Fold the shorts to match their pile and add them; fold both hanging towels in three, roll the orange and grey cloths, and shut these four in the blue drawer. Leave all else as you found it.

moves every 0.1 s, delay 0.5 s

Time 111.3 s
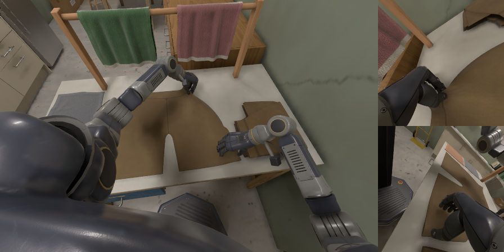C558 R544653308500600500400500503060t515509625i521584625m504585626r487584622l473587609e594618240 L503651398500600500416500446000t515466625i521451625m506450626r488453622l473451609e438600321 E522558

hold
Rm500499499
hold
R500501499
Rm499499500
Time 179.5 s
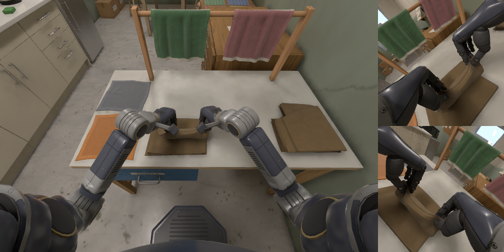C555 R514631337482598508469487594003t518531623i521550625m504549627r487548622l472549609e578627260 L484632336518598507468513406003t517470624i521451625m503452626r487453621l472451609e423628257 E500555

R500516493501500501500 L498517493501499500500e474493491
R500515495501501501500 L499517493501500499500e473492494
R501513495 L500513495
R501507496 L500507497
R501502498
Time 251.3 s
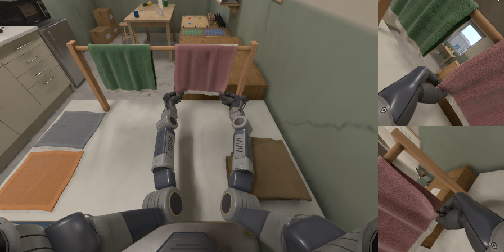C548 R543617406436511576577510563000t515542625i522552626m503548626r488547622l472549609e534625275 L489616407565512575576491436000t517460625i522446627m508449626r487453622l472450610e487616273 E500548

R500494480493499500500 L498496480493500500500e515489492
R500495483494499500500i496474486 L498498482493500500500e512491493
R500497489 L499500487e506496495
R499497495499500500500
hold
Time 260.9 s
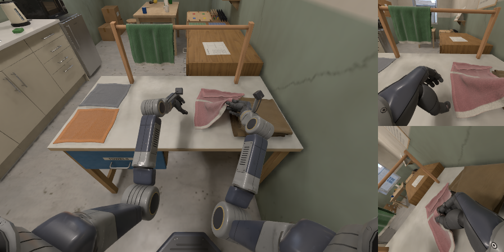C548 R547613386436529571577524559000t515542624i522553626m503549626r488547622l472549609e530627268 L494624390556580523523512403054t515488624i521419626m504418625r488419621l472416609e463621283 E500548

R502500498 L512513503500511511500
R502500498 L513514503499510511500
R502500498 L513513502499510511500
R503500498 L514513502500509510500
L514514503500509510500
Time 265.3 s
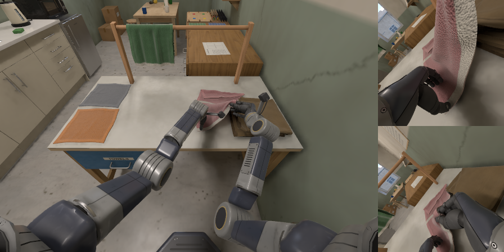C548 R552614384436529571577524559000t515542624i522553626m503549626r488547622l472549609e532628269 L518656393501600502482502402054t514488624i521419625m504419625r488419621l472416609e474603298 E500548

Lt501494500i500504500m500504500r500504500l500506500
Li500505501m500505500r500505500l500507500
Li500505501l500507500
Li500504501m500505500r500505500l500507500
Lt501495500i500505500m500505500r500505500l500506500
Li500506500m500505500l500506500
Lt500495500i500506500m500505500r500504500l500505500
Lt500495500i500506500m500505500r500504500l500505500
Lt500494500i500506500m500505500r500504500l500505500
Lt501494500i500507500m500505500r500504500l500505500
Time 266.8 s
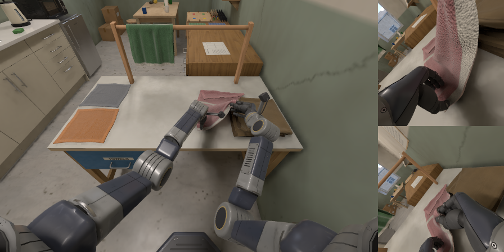C548 R552614384436529571577524559000t515542624i522553626m503549626r488547622l472549609e532628268 L518656393501600502482502402036t514483625i521432626m504432625r488432621l472434609e474603298 E500548

Lt500492500i500506500m500505500r500504500l500504500
Lt500492500i500505500m500505500r500504500l500504500
Li500505500m500505500r500504500l500504500
Lt501492499i500506499m500505500r500504500l500504500
Lt501492499i500506499m500505500r500504500l500505500
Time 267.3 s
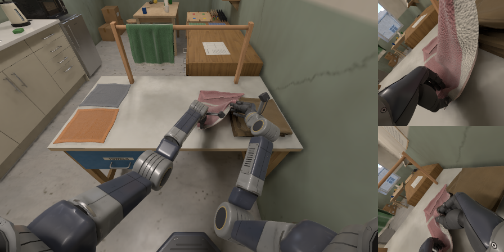C548 R552614384436529571577524559000t515542624i522553626m503549626r488547622l472549609e532628268 L518656393501600502482502402020t515476625i521443625m504440625r488438621l472441609e474603298 E500548

Lt501492499i500506498m500505500r500504500l500505500
Lt501497500m500505500r500504500
Lt501496499i500501500m500503500r500505500
Lt502479494i498509497m501504498r500506500
Lt505464484i497518492m501508495
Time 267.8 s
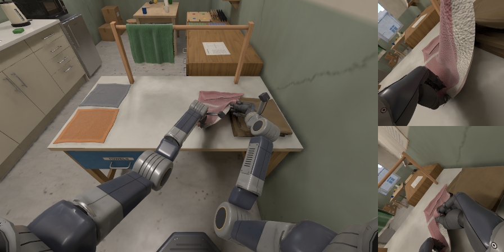C548 R552614384436529571577524559000t515542624i522553626m503549626r488547622l472549609e532628268 L518656393501600502482502402007t514470625i521448626m504447625r488444621l472447609e474603298 E500548

Lt507454475i497525487m501511493
hold
Lt507455475
hold
L499507497t506456475
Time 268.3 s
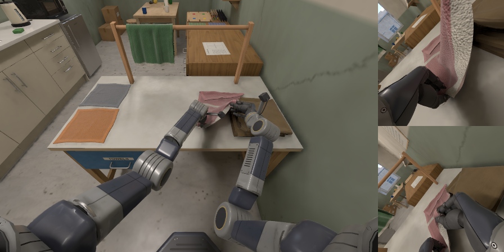C548 R552614384436529571577524559000t515542624i522553626m503549626r488547622l472549609e532628268 L518656393501600502482502402002t514467625i521450625m504451625r488451622l472451609e474603298 E500548

Li496525486
hold
hold
hold
hold
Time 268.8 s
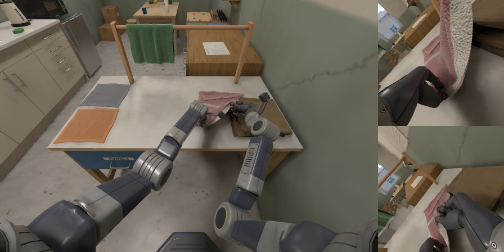C548 R552614384436529571577524559000t515542624i522553626m503549626r488547622l472549609e532628268 L518656393501600502482502402000t515466624i521451625m508450625r488453621l472451609e474603298 E500548

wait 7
R499498500499500500500 L495501497501500500500
R499496501 L490496496502500500500
R499494501498500500500 L487491497503500500500
R498492500498500500500 L487486497503500499500
R497492499498500500500 L486483497504500499500
R497493499498500500500 L485482497504500499500
R497492501498500500500 L485482497504500500500
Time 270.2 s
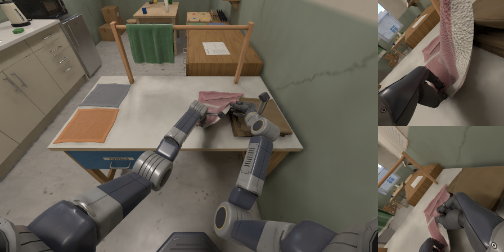C548 R551613384436529571577525559000t515542624i522553626m503549626r488547622l472549609e531627269 L517655392501600503482503402000t515465624i522450625m508450625r488453621l472451609e472606296 E500548

R497492501497500500500 L485481498504500499500
R496491501497500500500 L484480498505500499500
R496490501497500500500 L484479497505500499500m497513493
R495489501497500500500 L484479496505500499500
R494490501497500500500 L483477497505500499500
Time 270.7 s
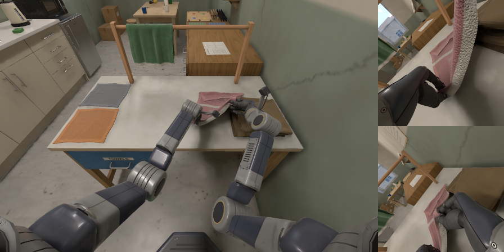C548 R550610385436532570577527558000t515542624i522553626m503549626r488547622l472549609e530625273 L510648391502599510482510402000t515465624i522450626m508450625r488453621l472451609e467612292 E500548

R494490501497500500500 L483477497505500500500
R494490501497500500500 L484477497505499500500
R494489501497500500500 L484476497505500499500
R494488501497500500500 L484475497506500499500
R493489501496500499500 L484476497506500499500
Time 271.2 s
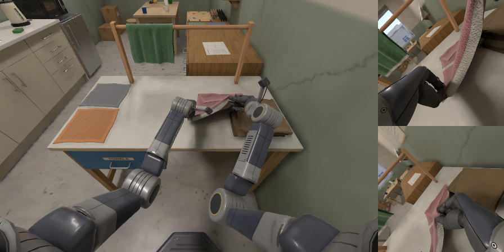C548 R548605386436535568577530557000t515542624i522553626m503549626r488547622l472549609e528621278 L502637391504598519483519403000t514464624i522450626m504450625r488453621l472451609e463617288 E500548

R492489501496500500500 L485477496505500499500
R492488501497500500500 L485476496505500499500
R492488500497500500500 L485476497506500499500
R491489500496500500500 L486476497506500499500
R491489500496500500500 L487477496505500499500
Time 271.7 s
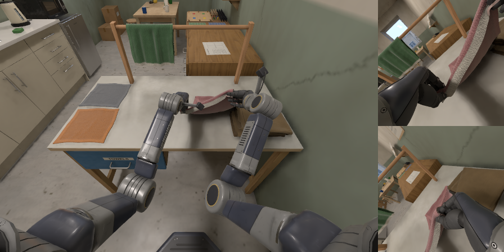C548 R545600387436540566577533555000t515542624i522553626m503549626r488547622l472549609e525617283 L493624390505595529483530406000t514464624i522450626m503450625r488453621l472451609e459619286 E500548

R491489500497500500500 L487478496505500499500
R491489499497500500500 L488479497505500499500
R491489499497500500500 L488480497505500499500
R492490499498500500500 L489480497505500499500
R492491499498500500500 L491481497504500499500
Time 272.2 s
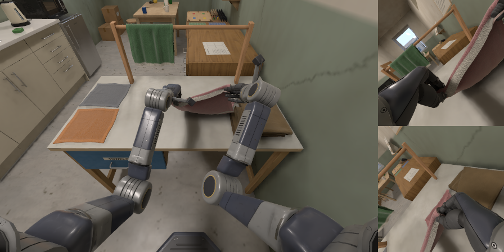C548 R541594388436544563577537552000t515542624i522553626m503549626r488547622l472549609e523611288 L485611389507592539484540410000t514463624i522450626m503450625r488453621l472451609e457620286 E500548

R492491499498500500500 L492482497504500499500
R493491499498500500500 L492484497504500500500
R494493499498500500500 L493487497503500500500
L497491498
R499498499 L499496499501500500500
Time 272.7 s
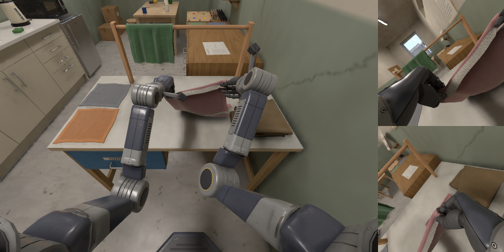C548 R536589388436547561577540550000t515542624i522553626m503549626r488547622l472549609e520606291 L479600388509588547485548414000t514463624i522450626m503449626r488453621l472451609e455620287 E500548

hold
hold
hold
hold
R501500499 L501500498
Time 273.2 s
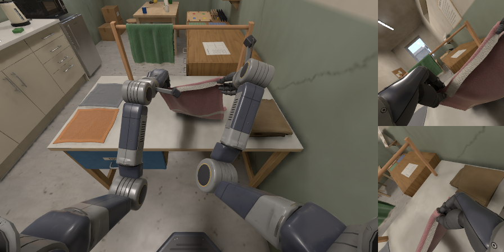C548 R533586388436549559577541549000t515542624i522553626m503549626r488547622l472549609e519604293 L476593388509585551485552416000t514463624i522450626m503449626r488453621l472451609e454619288 E500548

hold
R501500499
hold
hold
hold
hold
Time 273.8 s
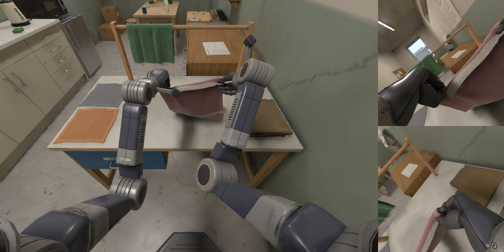C548 R533586388436549559577541549000t515542624i522553626m503549626r488547622l472549609e519604293 L476594388509585552485552416000t514463624i522450626m503449626r488453621l472451609e454620287 E500548

R500499498 L500499498
R500499496 L500499497 B502500500
R500499494 L500499495 B504500500
R500500494 L500500494 B505500500
R500501494 L500500493 B506500500
R500499491 L500500491 B508500500
R499499489 L500499489 B509499500
R499499489 L500499489 B510499500
R500500488 L500499488 B511500500
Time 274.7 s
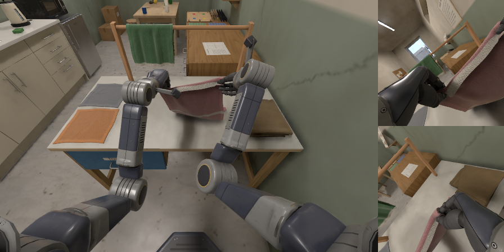C548 R533586387436549559577541549000t515542624i522553626m503549626r488547622l472549609e519605293 L476593387509585552485553416000t514463624i522450626m503449626r488453621l472451609e454620287 E500548

R500500486 L500500486 B513500500
R499499486 L499499485 B514499500
R499499485 L499499485 B514499500
R500500484 L500500485 B514500499
R500499483 L500499483 B515500499
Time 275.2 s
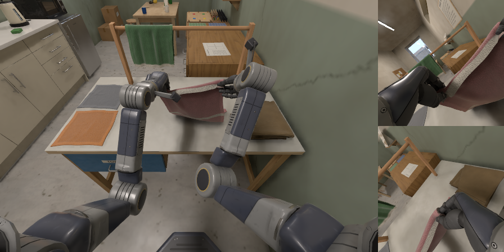C548 R533586382436549559577541549000t515542624i522553626m503549626r488547622l472549609e518607290 L476593382509585552485553416000t514463624i522450626m503449626r488453621l472451609e453622284 E500548

R499499483 L499499482 B516499500
R499500483 L498499483 B517499500
R500500483 L499500483 B517500500
R500499483e496502494 L500499482 B517500500
R499499482 L499499482 B516499500
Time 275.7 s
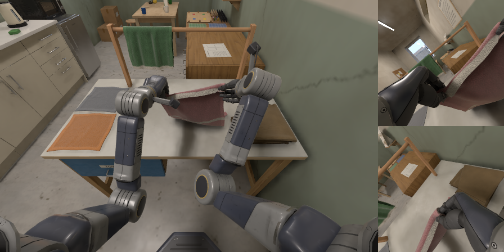C548 R533586374436549559577541549000t515542624i522553626m503549626r488547622l472549609e517610287 L475594374509585552485553416000t514463624i522450626m503449626r488453621l472451609e453625280 E500548

R499499481 L499499482 B516499500
R500499482 L500500482 B516499500
R500499483 L500499483 B516500500
R499500484499499500500 L499500484 B516500499
R499500485 L499499485 B515500499
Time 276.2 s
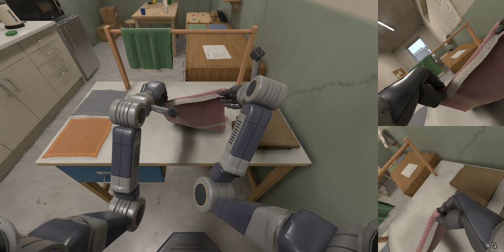C548 R532586366436549559577541549000t515542624i522553626m503549626r488547622l472549609e516612283 L475593365509585552485553416000t514463624i522450626m503449626r488453621l472451609e453628275 E500548

R499499485 L499499485 B514499500
R500499485 L500499485 B513499500
R500499486 L500499486500499500500 B512499500
R500499488 L500500488 B511500500
R500499489 L500500489 B510500500
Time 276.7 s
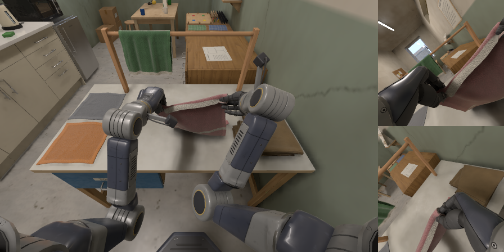C548 R532586357436549558577541549000t515542624i522553626m503549626r488547622l472549609e516615279 L475593356509585552485553416000t514463624i522450626m503449626r488453621l472451609e452630271 E500548

R499500490 L499499490 B509500500
R499500492 L499499491 B508500500
R500499493 L500499492 B506500500
R500499494 L500499494 B505499500
R500499495 L500499495 B503499500
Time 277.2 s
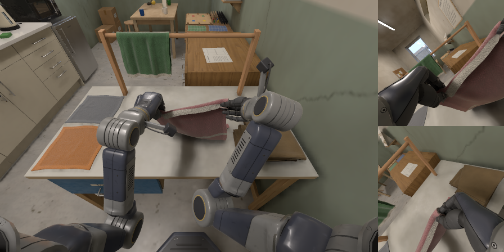C548 R531586350436549558576542549000t515542624i522553626m503549626r488547622l472549609e516616276 L474593349509585552486553416000t514463624i522450626m503449626r488453621l472451609e452631266 E500548

R501500497 B502500500
R501500498
hold
hold
hold
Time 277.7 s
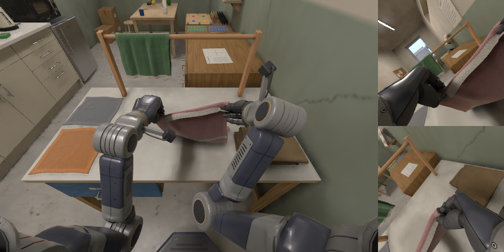C548 R531586347436550558577541549000t515542624i522553626m503549626r488547622l472549609e516617275 L474593346509585552486553416000t514463624i522450626m503449626r488453621l472451609e452632265 E500548

hold
hold
hold
R500498499 L500498499
R500495499e500496500 L500495499e500495500
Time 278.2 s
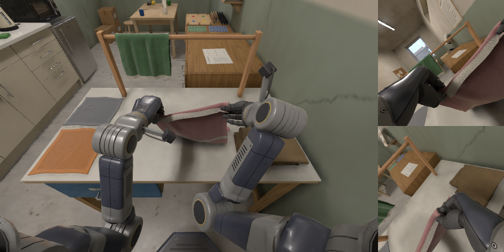C548 R531586346436550558576542549000t515542624i522553626m503549626r488547622l472549609e516617275 L474593346509585552486552416000t514463624i522450626m503449626r488453621l472451609e452632265 E500548

R500490499e500490499 L500490499e500490499
R500485498e500485499 L501484498e500485499
R501480498e500481501 L501480498e500481501
R501475499e499477504 L500475499e501478504
R500473499e498475505 L500473499e501476507
R500476499e499477502 L500476499e500478504
R500479499e500480500 L500479499e500479500
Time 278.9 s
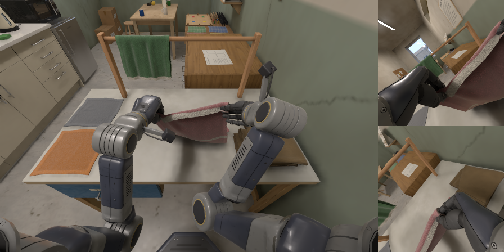C548 R531586346436550558576542549000t515542624i522553626m503549626r488547622l472549609e516617275 L474593346509585552486552416000t514463624i522450626m503449626r488453621l472451609e452632265 E500548

R500480499e501480499 L500480499e500480499
R500479498e500480500 L500479498e500480500
R501478498e500479501 L500478498e500479501
R501479499e500479500 L500479499e500479499
R500479499e500479499 L501479499e500479499
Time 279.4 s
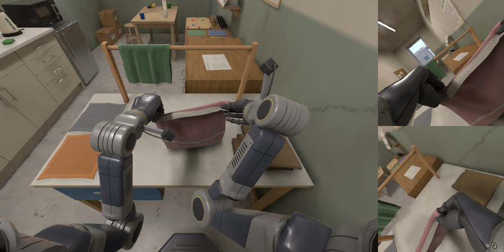C548 R531585346436550558577541549000t515542624i522553626m503549626r488547622l472549609e515616276 L474592346509585552486552416000t514463624i522450626m503449626r488453621l472451609e452631267 E500548

R500479499e500479500 L501479499e500479500
R500478499e500479501 L500478498e500479501
R500478499e500479501 L500478499e500479501
R500479498e500479500 L500479499e500479500
R501480498e500480499 L500480499e500480499
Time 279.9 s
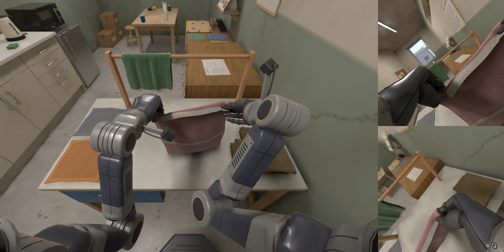C548 R531585346436550558576542549000t515542624i522553626m503549626r488547622l472549609e515616276 L474592346509585552486552416000t514463624i522450626m503449626r488453621l472451609e452631266 E500548

R501480498e501480500 L500480498e500480499
R500479499e501480500 L501479498e500480500
R500479499e500479500 L501479499e500479501
R500479499e500479500 L500479499e500479501
R500481499e501481498 L500481499e499480498
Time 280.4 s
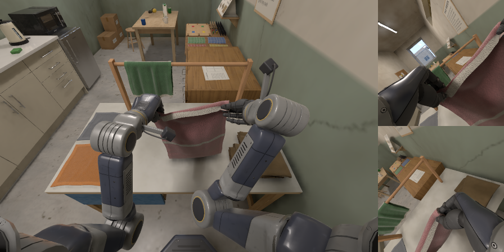C548 R531585346436550558576542549000t515542624i522553626m503549626r488547622l472549609e515617276 L474592346509585552486552416000t514463624i522450626m503449626r488453621l472451609e452632266 E500548

R501486499e503485494 L500486498e498483492
R501492498e502491495 L500492498e499489494
R501496498
hold
hold
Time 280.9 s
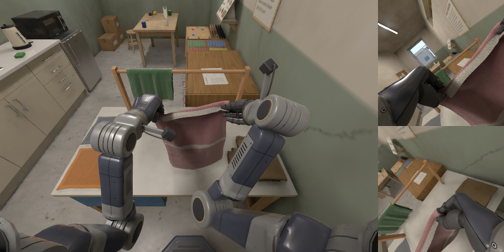C548 R531585346436550558576542549000t515542624i522553626m503549626r488547622l472549609e516616276 L474592346509585552486552416000t514463624i522450626m503449626r488453621l472451609e452631266 E500548

R500499499
hold
hold
hold
hold
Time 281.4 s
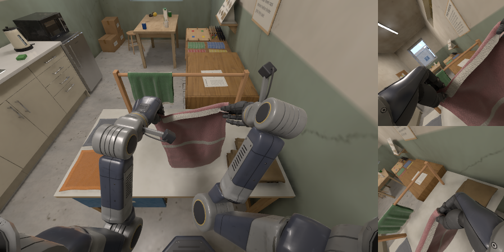C548 R531586347436550558576542549000t515542624i522553626m503549626r488547622l472549609e516617275 L474594346509585552486552416000t514463624i522450626m503449626r488453621l472451609e452632264 E500548

hold
hold
hold
hold
hold
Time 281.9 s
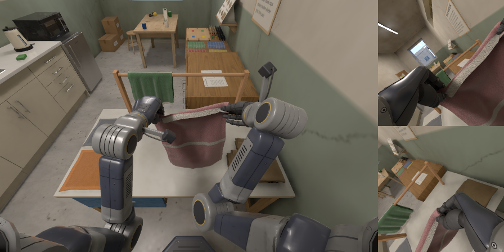C548 R531586346436550558576542549000t515542624i522553626m503549626r488547622l472549609e516617275 L474594346509585552486553416000t514463624i522450626m503449626r488453621l472451609e452632264 E500548

hold
hold
hold
hold
hold
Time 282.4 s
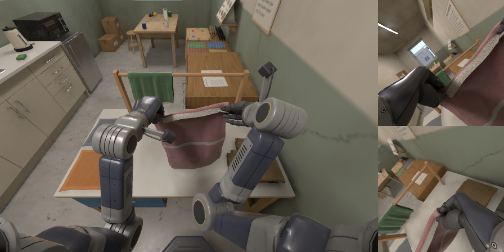C548 R531586346436550558576542549000t515542624i522553626m503549626r488547622l472549609e516617274 L474594346509585552486552416000t514463624i522450626m503449626r488453621l472451609e452632264 E500548

hold
hold
hold
hold
hold
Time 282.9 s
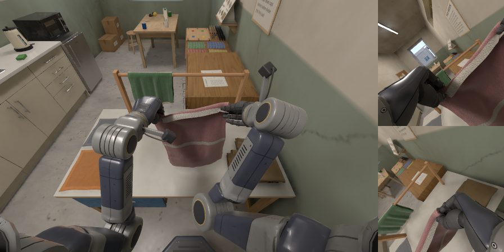C548 R531586346436550558576542549000t515542624i522553626m503549626r488547622l472549609e516617274 L474594346509585552486552416000t514463624i522450626m503449626r488453621l472451609e452632264 E500548

hold
hold
hold
hold
hold
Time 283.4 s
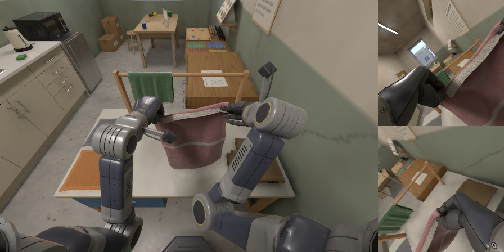C548 R531586346436550558576542549000t515542624i522553626m503549626r488547622l472549609e516617274 L474594346509585552486552416000t514463624i522450626m503449626r488453621l472451609e452632264 E500548

hold
hold
hold
hold
hold
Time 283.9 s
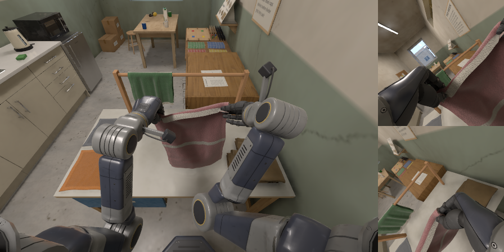C548 R531586346436550558576542549000t515542624i522553626m503549626r488547622l472549609e516617274 L474593346509585552486552416000t514463624i522450626m503449626r488453621l472451609e452632264 E500548

hold
hold
hold
R500505500 L500504501
R500511502 L500510503
